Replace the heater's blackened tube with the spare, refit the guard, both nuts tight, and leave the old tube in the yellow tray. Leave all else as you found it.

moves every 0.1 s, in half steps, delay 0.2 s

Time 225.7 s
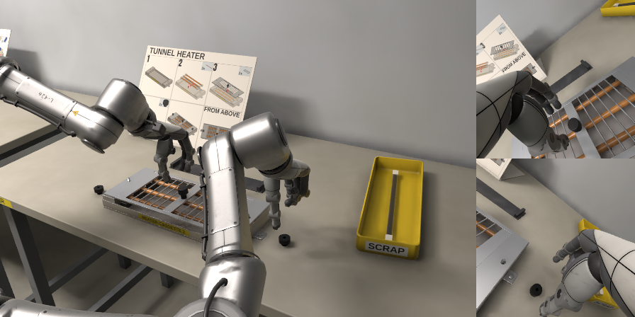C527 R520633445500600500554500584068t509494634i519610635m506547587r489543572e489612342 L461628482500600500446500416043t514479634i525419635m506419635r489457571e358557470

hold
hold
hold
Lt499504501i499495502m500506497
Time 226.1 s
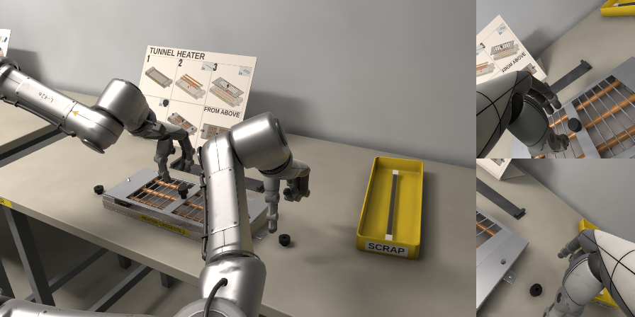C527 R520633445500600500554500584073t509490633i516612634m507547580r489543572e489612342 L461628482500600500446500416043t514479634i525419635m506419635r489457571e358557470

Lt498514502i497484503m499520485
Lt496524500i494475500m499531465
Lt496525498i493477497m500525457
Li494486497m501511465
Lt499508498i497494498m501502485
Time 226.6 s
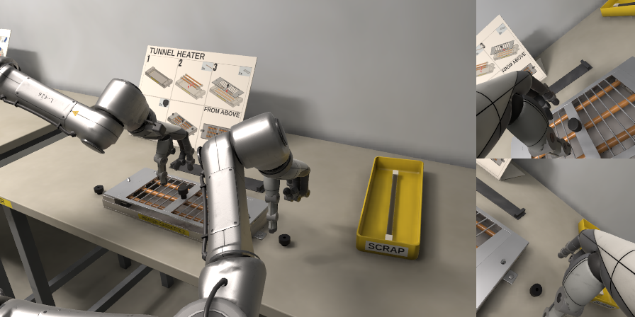C527 R520633445500600500554500584073t509490633i516612634m507547580r489543572e489612342 L461628482500600500446500416059t511498635i521398637m505448608r489457571e358557470

Lm501501493
Lt500501500m500500496
hold
R497500500t501504501i500496501 L493498501t501495501i500506501
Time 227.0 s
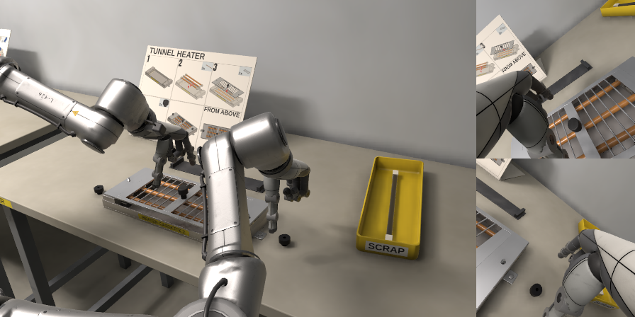C527 R520633445500600500554500584073t509490633i516612634m507547580r489543572e489612342 L461628482500600500446500416073t509510633i516388634m507453581r489457571e358557470

R497522500t501507501i500492501 L474498510t501492501i500510501
R496544498t502510501i500490501 L451498520t502490501i500511501
R496540498t502510500i500490500 L455496519t502490500i500510500e472486520
Rt502510500i500490500 L474498510t502490500i500510500e488492505
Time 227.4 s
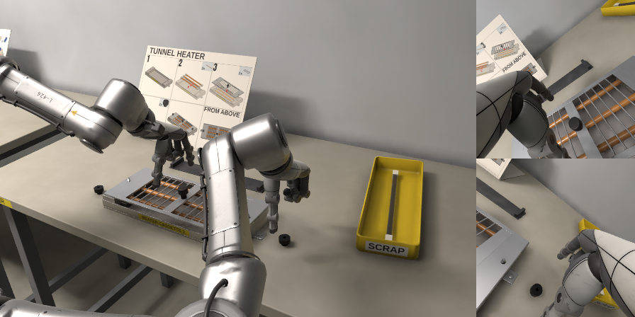C527 R520636445500600500554500584064t510496634i517605636m507547580r489543572e489614341 L458628484501600500446500416063t510504634i516397635m506453580r489457571e354555473

Rt502509500i500490500 L461498516t502491500i500510500
Rt502510500i500490500 L427498533t502491500i500510500
Rt502510500i500490500 L401496545t502490500i500511500
Rt502510500i500490500 L395498548499500501500t502490500i500505500e418476543
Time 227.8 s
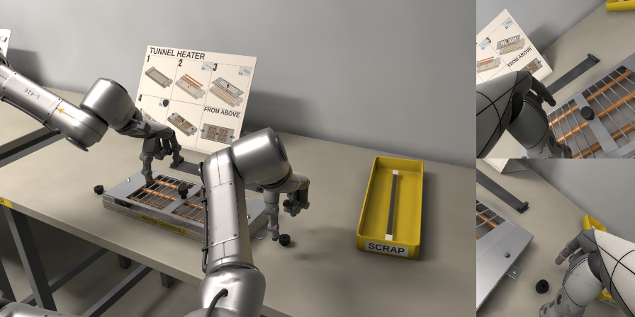C527 R520640445499600500554500584045t512508634i517591636m507547580r489543572e489615340 L450628487501600500446501416044t512491634i516410635m506453580r489457571e346551477

Rt502508500i500495500 L397498546t502492500i500505500e417478536
Rt500497500 L398498545t500501500
Rt500503500i501492499m500500499r500501499 L398498545t500497499i501509499m500500498r500500498
Rt500498500i500498500m499500500 L397500546t500501500i500502500m501500500r500500501
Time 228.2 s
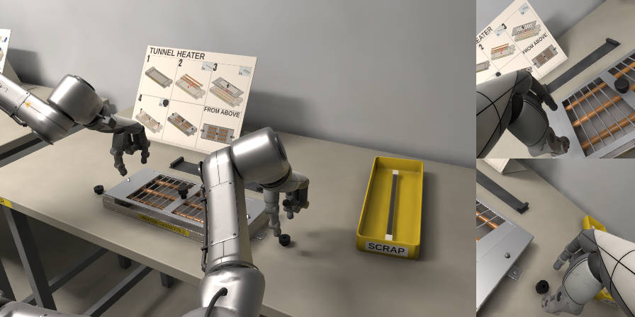C527 R519640445500600500554500584028t513520634i517581636m507547580r489543572e489615340 L429628497501600500446501416028t514480634i517418635m506453580r489457571e327546486

Rt500503500 L404516543t500497500m500500501r500500501e420502531
Rt500503500i499503500m500500501r500500501 L416534538t500495500i500503500m500500501r500500501e437512529
L446554524t500499500i499499500e469524528
R499502499 L472564511t500499500
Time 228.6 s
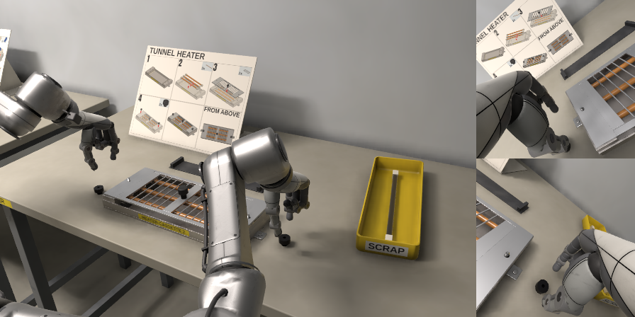C527 R519640445500600500554500584028t513519634i517579636m506547580r489544571e489615340 L410630506501600500446500416026t514480634i517421635m507453580r489457571e310546492

R499514499 L491560502t500501500
R499528499 L497546500i500499500
R497524497 L499526499
hold
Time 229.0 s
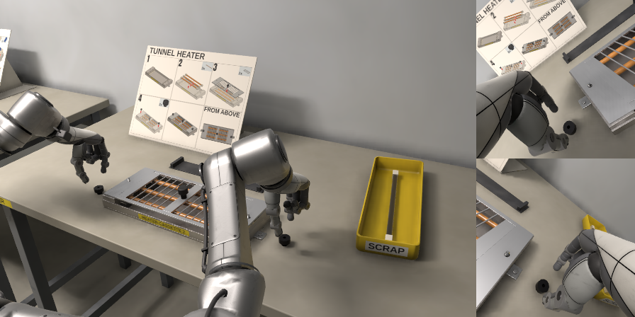C527 R520642445500600500554500584025t514522634i516580635m507547580r489544572e489616340 L405642508500600500446500416025t514478634i516421635m507453580r489457571e310553497

hold
L496498498
R497498500t500502500i500499500 Lt500499500i500501500
R497508500t501505500i500495500 L497508500t501496500i500504500
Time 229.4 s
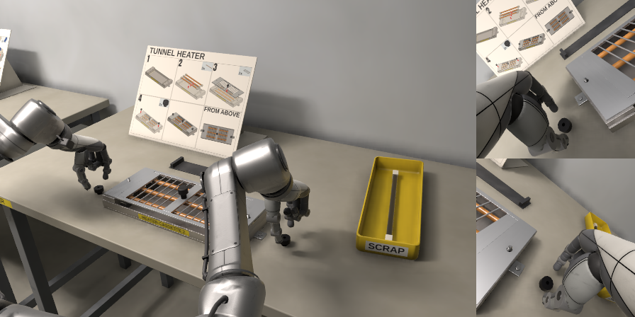C527 R520644445500600500554500584025t514522634i516580635m507547580r489544572e489617339 L405644508500600500446500416025t514478634i516420635m507453580r489457571e310554498

R497518500t501505500 L497518500
R497522500t501505500i500495500 L497524500t501496500i500504500
R497518500t501504500i500495500e500504500 L497520500t501497500i500504500
R497512500t501504500i500495500e500502500 L497514500t501497500i500504500
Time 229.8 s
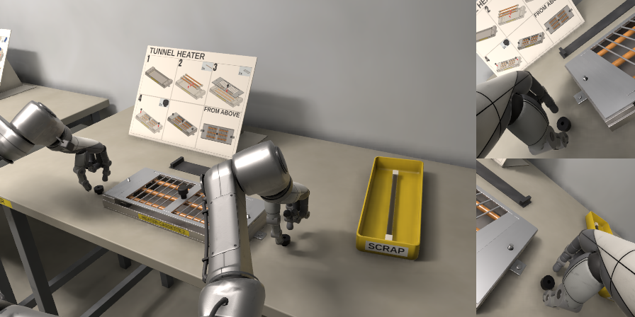C527 R520648445500600500554500584018t515527634i516575635m507547580r489544572e489618339 L405648508500600500446500416019t515474634i517424635m507453580r489457571e311556499

R499506499t501504500i500495500e500506503 L497508500t501497500i500504500e511506501
R499502499t501504500i500495500 L497504500t501497500i500504500
Rt501504500i500495500 Lt501497500i500505500
Rt500502499i500497499 Lt501497500i500505500
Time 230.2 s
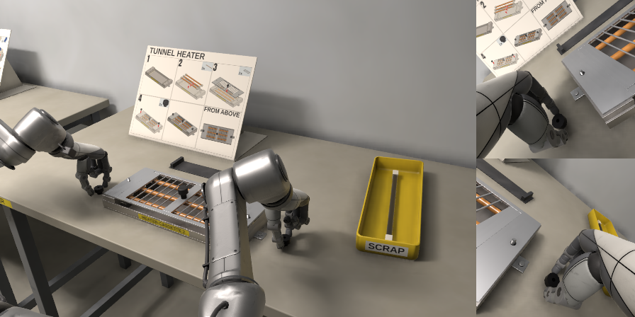C527 R520650445500600500554500584011t515531634i517570636m507547580r489544572e488618338 L404650508500600500446500416014t515471634i517428635m507453580r489457571e312557499

Rt500508498i501491497m500500498r500500498 Lt500497501i499500500
Rt501514496i502485495m500500496r500500497 Lt500496499i500505498
Rt501517495i502484495r500500497 Lt501490497i502512496m500500497r500500497
Rt502518495i503484495m500500497r500500497 Lt501484495i503517495
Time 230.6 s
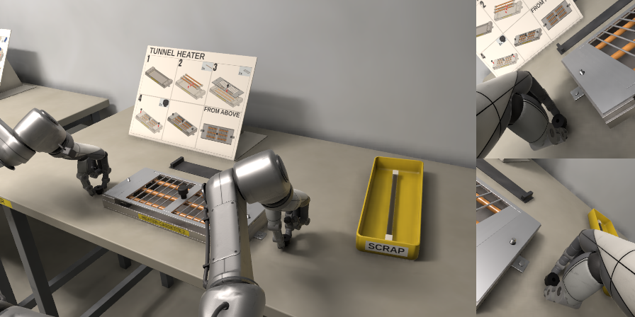C527 R520650445500600500554500584009t516532634i517567635m507547578r489544569e488618338 L404650508500600500446500416010t515469634i516431635m507453580r489457571e312557499

Rt501517495m500500497r500500497 Lt501484495m500500496r500500497
Rt501517495m500500497r500500497 Lt501484495m500500497r500500497
R496496498t501517495m500500497r500500497 L499496499t501486496i502513496m500500497r500500497
R496480498501492499500t501517495m500500497r500501497 L499480499500494500500t500492498i501508498m500500497r500500497
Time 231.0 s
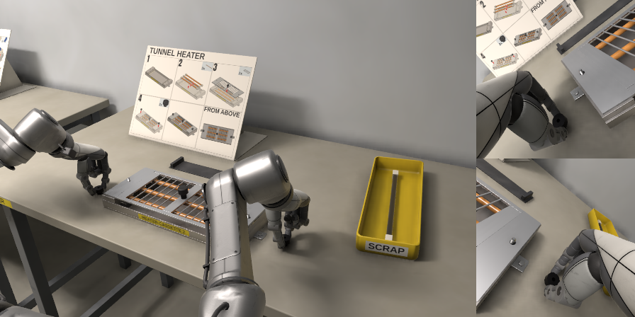C527 R520650445500600500554500584008t516533634i517567635m507547574r489544566e488618338 L404650508500600500446500416009t516468634i517433635m507453576r489457567e312557499

R497460500501484499500t501517495m500500497r500501497 L499460499500484500500t500494499i500507498m500500497r500499497
R496436501500472500500t501517495m500500497r500501497 L501436499501470499500t500494499m500500497r500499497
R490424504500458500500t502517495m500500497 L506426498500458500500t500493498i501508498m500500497e531452454
R480434510500442500500t502517495m500501498r500501498 L517436495500444500500t501490497i502509497m500500497r500499498e561456445
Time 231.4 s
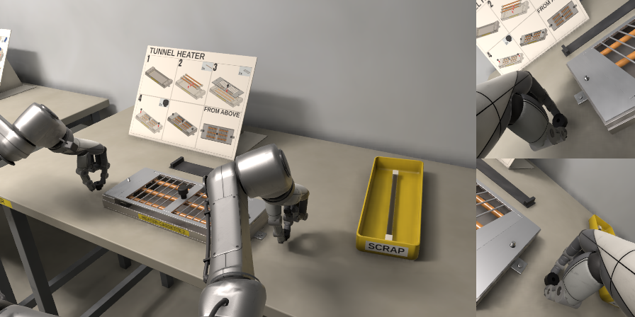C527 R520643445500600500545500589008t516533634i517567635m507547571r489545562e489616339 L405643508500600500456500410010t515469634i516432635m507453572r489456563e312552496

R469456517500432500500t502517495m500501498 L530458492501432501500t501488497i502511497m500499497e591472443
R465478523500428500500t502517495m500501499r500501499 L540478494501426501500t501487496i502513496r500499499e609494445
R463490525500426500500t502517495 L544490493501424501500t501485496i502514496r500499499e612510446
R459496526500424500500t502517495 L543496491501424501500t501484495i502516495r500499499e612524448
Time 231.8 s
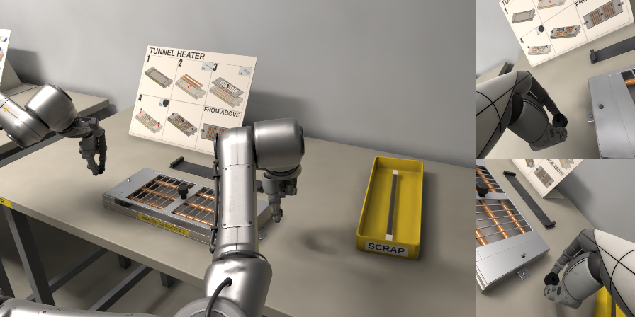C527 R515634448501600500501500600009t516533634i517567635m507548568r489546560e490614346 L411634507501600500499500400010t516468634i517433635m507452568r489455561e327546485

R458496524499426501500t502517495 L542498490501426501500t501484496e611536450
R459498523499428501500t502517495 L540498491501430501500t501484496e605546455
R462500523499434501500t502517495 L537500491501434501500t501484496e594554459
R468500521500444500500t502517495 L533502492501444501500t501484495e580556466
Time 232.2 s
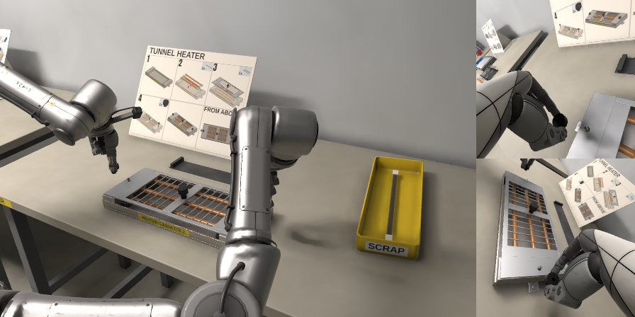C527 R507634453501600500451500587009t516533634i517567635m507548568r489546560e492618359 L420633506500600500549500413009t516468634i517433635m507452568r489454560e348551476

R472502517500454500500t502517495 L526506493500454500500t501484495e567554473
R481508509499468501500t502517495 L514510495500468500500t501484495
R487514504499482501500t502517495 L506516498500482500500t501485495
R493512501t502517495 L501510499t501485495
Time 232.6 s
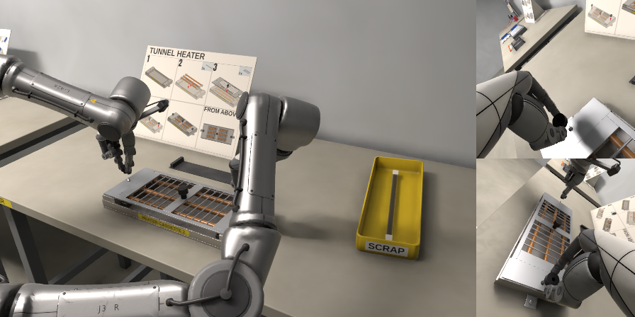C527 R502635457500600500424500565009t516533634i517567635m507548568r489546560e491620370 L426635505500600500576500435009t516467634i517433635m507452568r489454560e360560471

Rt502517495 Lt500490497i502511497
Rt502517495 L496498498t499494499i501507498
Lt500494499
Lt500493498i501507498
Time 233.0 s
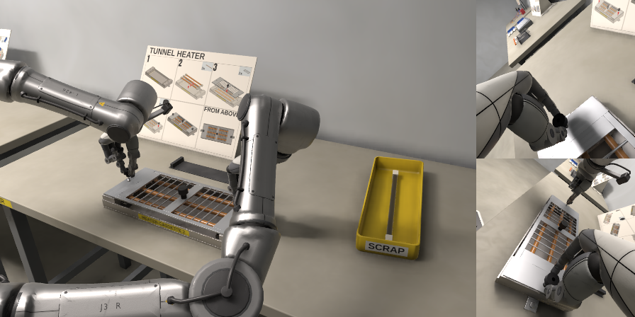C527 R501637457500600500423500564009t516533634i517567635m507548568r489546560e491621371 L426637505500600500577500436010t515469634i517433635m507452568r489454560e361562470

L496500498t500492498i501506498
Lt500492498m500500501r500500501
R496498498 L495500497t500493498
R496500498 Lt500493498
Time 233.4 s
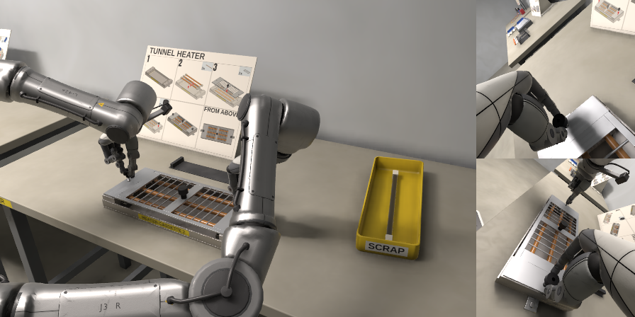C527 R501637457500600500423500564009t516533634i517567635m507548568r489546560e491621371 L426637504500600500577500436010t515468634i517432635m507452568r489454561e361562471

R497502500 L496502498t500493498
R497502500 L496504498t500493498
R497504500 L496506498t500493498
R496504498 L497506500t500494498
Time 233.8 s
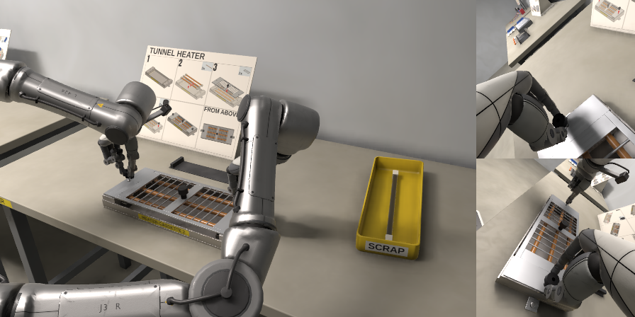C527 R501637457500600500423500564009t516533634i517567635m507548568r489546560e491621371 L426638504500600500577500436010t516468634i517432635m507452569r489454561e361562471

R496504498 L497506500t499494499
R499504499 L497504500t499494499i501507498
R499502499500514500500 L496502498501514499500t499493499
R499498499500532500500 L496500498501532499500t499493498
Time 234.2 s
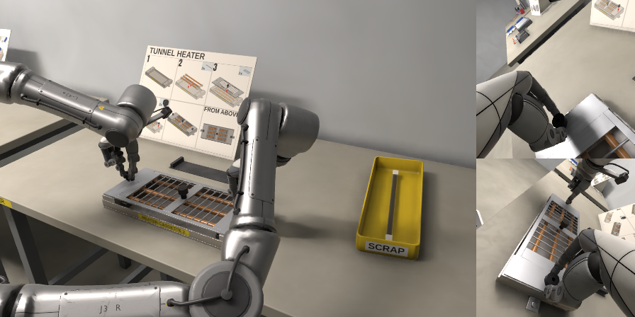C527 R501639457500600500423500564009t516533634i517568635m507548568r489546560e491622371 L426639505500600500577500436010t515468634i517432635m507452569r489454561e361563471

R497498497500554497500 L496498498500554500500t499493498
R497500500500570497500 L497498500500570500500t499492498i501508498
R497498500501580499500 L497498500500580500500t499493498e447466528
R499498499501582501500 L497500500499582499500t499491498i501510498m500500499r500500499
